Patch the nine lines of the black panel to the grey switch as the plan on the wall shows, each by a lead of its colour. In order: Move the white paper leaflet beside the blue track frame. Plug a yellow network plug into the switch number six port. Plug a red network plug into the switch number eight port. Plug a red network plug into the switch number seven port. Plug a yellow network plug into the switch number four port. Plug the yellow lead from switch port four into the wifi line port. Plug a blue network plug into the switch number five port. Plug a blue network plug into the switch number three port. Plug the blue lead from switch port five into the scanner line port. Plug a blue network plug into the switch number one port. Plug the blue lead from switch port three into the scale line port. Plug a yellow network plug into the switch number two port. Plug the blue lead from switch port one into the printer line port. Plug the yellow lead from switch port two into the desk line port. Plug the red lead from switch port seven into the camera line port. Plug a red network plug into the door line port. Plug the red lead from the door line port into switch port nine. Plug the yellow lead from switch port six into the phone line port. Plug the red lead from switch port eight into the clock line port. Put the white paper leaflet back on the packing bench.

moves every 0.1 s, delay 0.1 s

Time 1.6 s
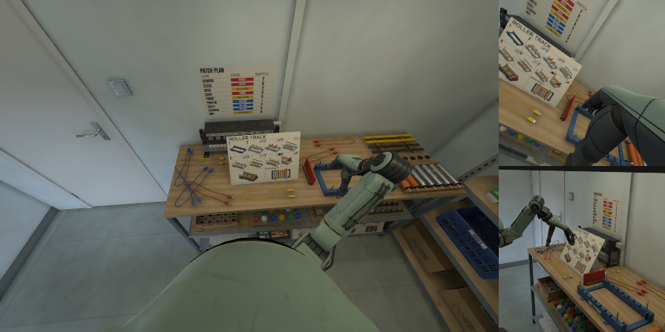C551 R590650353500600500505500600115t519487648i527625649m505626650r484626645e543649281 E502551

hold
Rm500498500
Ri497500500m500477498r500488501
Ri495500500m501448482r500451492
Ri493500499m502437455r502430465
Rm502456450r503443438
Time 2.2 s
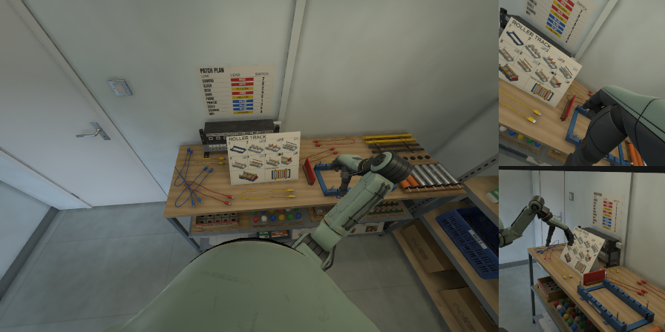C551 R590650353500600500505500600105t519487648i524625649m505597645r484605646e543649281 E502551

Rm502482466r503475446
hold
Rm500498492r500500492
Rm500499494
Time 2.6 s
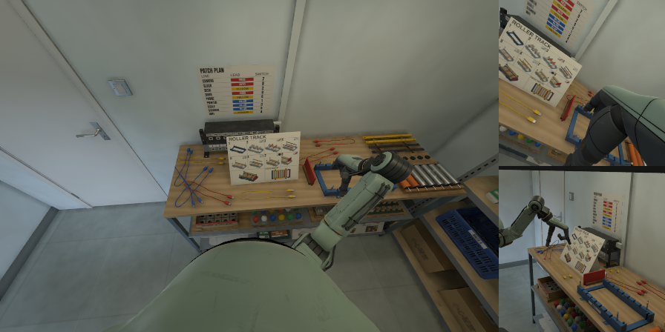C551 R590650353500600500505500600081t520487647i520621650m508553595r486549582e543649281 E502551

R500497500m500500496
R500490500e500491500
R500482500e500482500
R500478500e500478500
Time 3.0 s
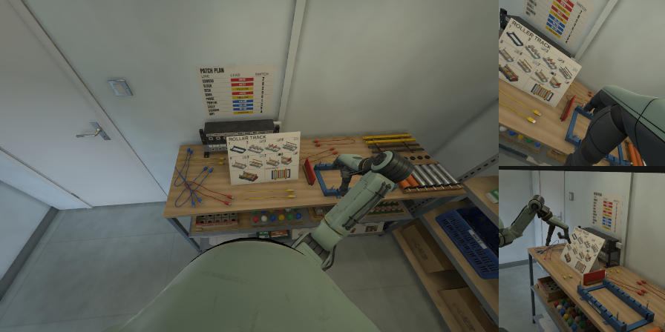C551 R590650353500600500505500600081t520487647i520621650m508552589r486549580e543648281 E502551

R499481499e499480499
R499486500e499485499
Re499493499
hold
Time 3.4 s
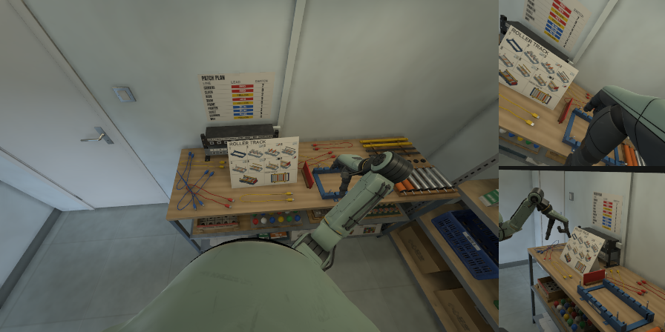C551 R590650353500600500505500600081t520487647i520621650m508552589r486549580e543649281 E502551

hold
hold
hold
B500500498
B500500494
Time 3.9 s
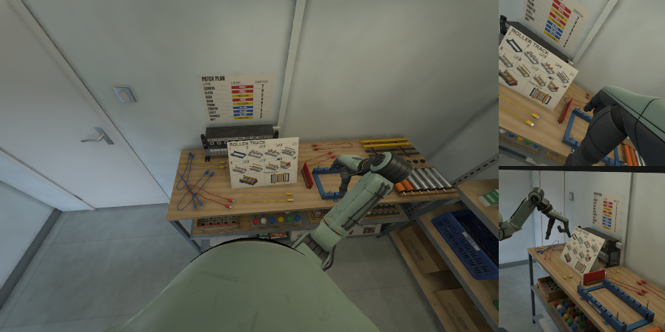C551 R590650353500600500505500600081t520487647i520621650m508552589r486549580e543649281 E502551

B500500488
B500500481
B500500474
R501500499 B500500469
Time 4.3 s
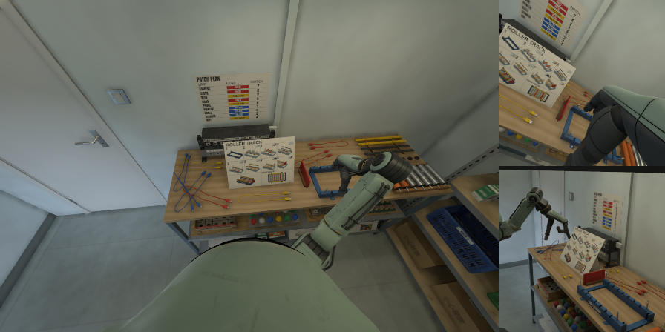C551 R590650353500600500505500600081t520487647i520621650m508552589r486549580e543649281 E502551

B500500464
R501500499 B500500459
B500500454
B500500450
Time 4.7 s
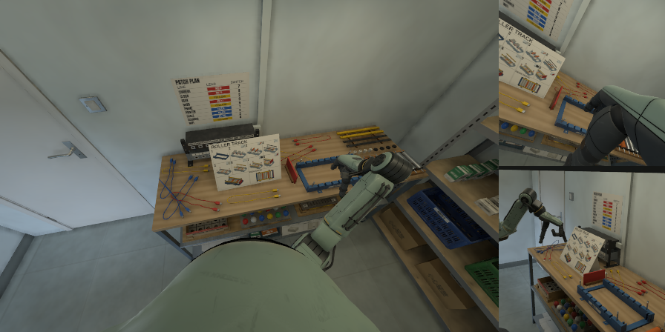C551 R590651353500600500505500600081t520487647i520621650m508552589r486549580e543649281 E502551

B500500446
B500500442
B500500438
B500500436
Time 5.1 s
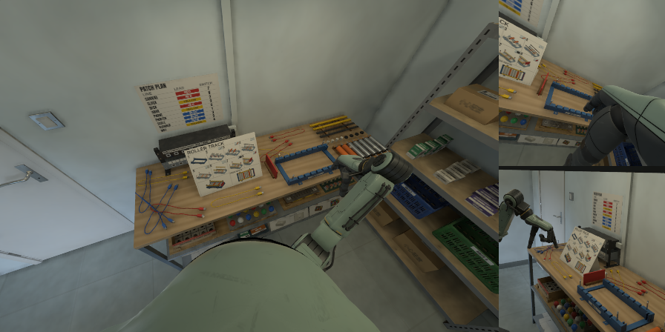C551 R590651353500600500505500600081t520487647i520621650m508552589r486549580e543649281 E502551

R501499499 B500500435
B500500433
R500500500 B500500432
B500500431
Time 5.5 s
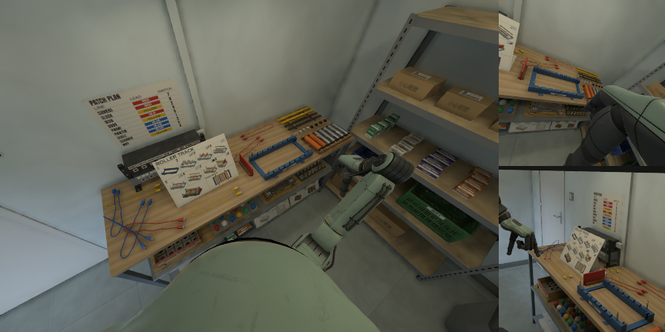C551 R591650353500600500505500600081t520487647i520621650m508552589r486549580e544648281 E502551

B500500432
B500500433
B500500434
B500500436
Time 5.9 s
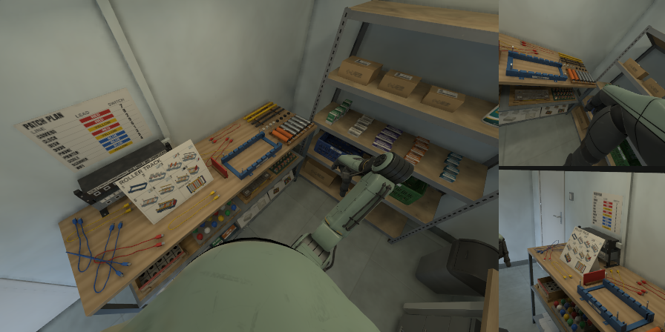C551 R591650353500600500505500600081t520487647i520621650m508552589r486549580e543649281 E502551

B500500439
B500500442
B500500445
B500500448
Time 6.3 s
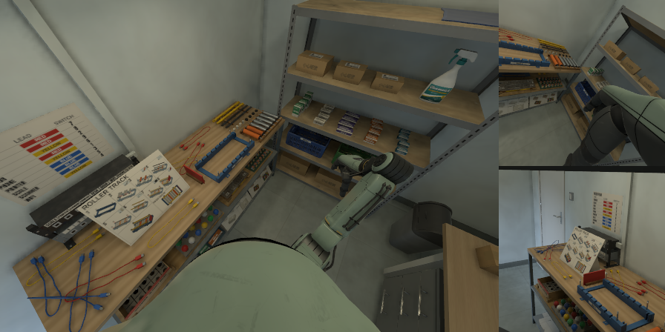C551 R591650353500600500505500600081t520487647i520621650m508552589r486549580e543649281 E502551

B500500453
R499500500 B500500458
B500500463
B500500468
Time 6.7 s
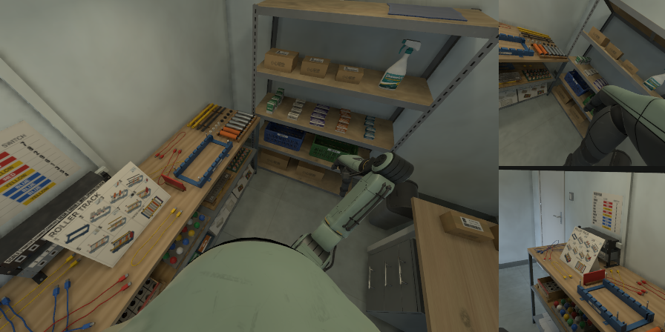C551 R590651353500600500505500600081t520487647i520621650m508552589r486549580e543649281 E502551

R499499501 B500500474
B500500480
B500500486
R499500500 B500500492
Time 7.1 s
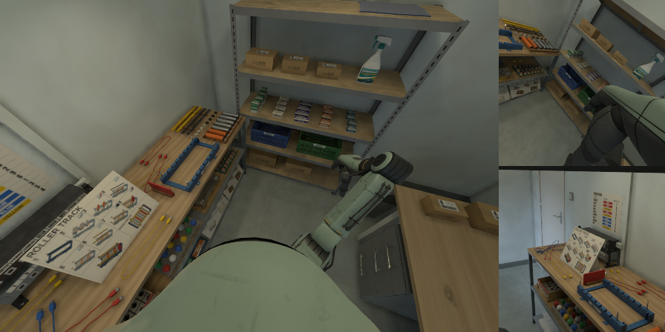C551 R590650353500600500505500600081t520487647i520621650m508552589r486549580e543649281 E502551

B502500497
B508500500
B519500500
B530500500
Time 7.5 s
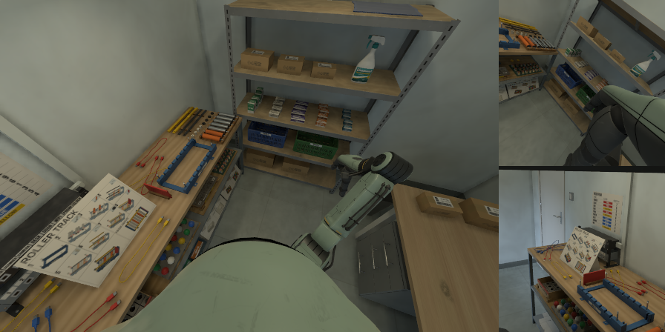C551 R590650353500600500505500600081t520487647i520621650m508552589r486549580e543649282 E502551

B539500500
B547500500
B553500500
B556500500
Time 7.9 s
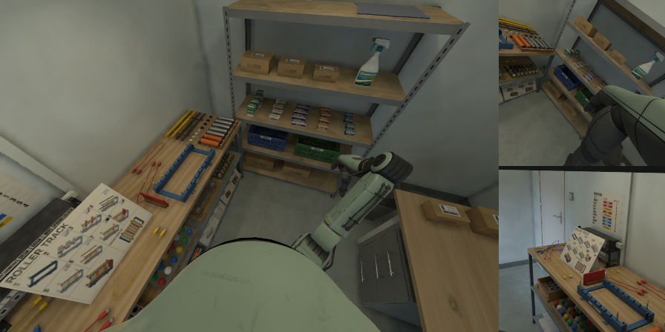C551 R590650353500600500505500600081t520487647i520621650m508552589r486549580e543649281 E502551

B556500499
B555500499
B552500500
B546500500
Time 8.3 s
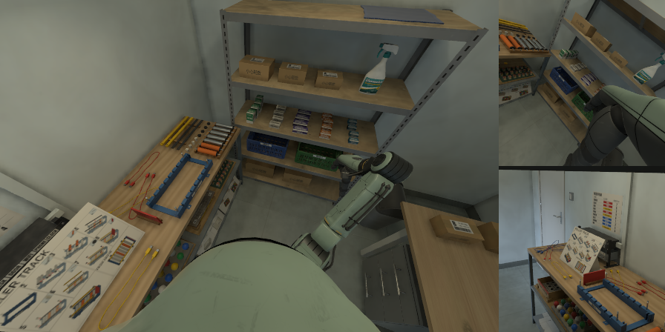C551 R590650353500600500505500600081t520487647i520621650m508552589r486549580e543649280 E502551

B538500499
B529500499
B518500500
hold
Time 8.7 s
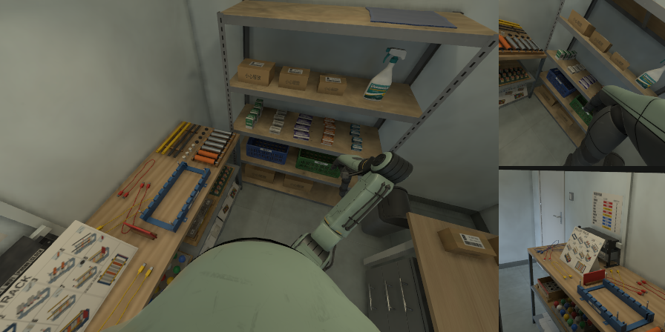C551 R590651353500600500505500600081t520487647i520621650m508552589r486549580e543648280 E502551

B501500503
B500500508
B500500515
B499500521
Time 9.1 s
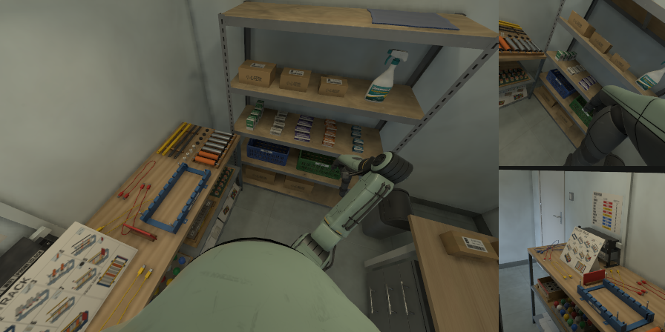C551 R590650353500600500505500600081t520487647i520621650m508552589r486549580e543649282 E502551

R499501503 B500500526
B500500531
R499499499 B500500536
B500500541
